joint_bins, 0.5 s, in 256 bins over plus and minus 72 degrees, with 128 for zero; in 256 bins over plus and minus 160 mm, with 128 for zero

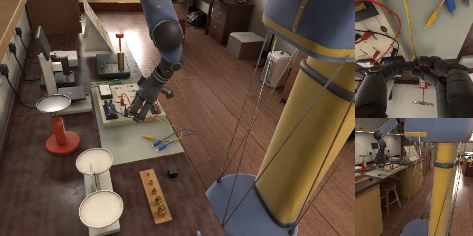R joints 81 15 -121 110 -79 -46 113, 666 -54 875, 48 -18 -86, 20 98 -9, 0, tips 0 -9 158, 15 18 160, -15 1 159. Torso joints 892. Base. Camera 733 730 1431, -24 -77 -59, -97 23 9

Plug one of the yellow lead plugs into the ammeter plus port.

149 108 104 122 137 190 63 0 128 131 125 128 125 126 128 125 126 127 128 128 128
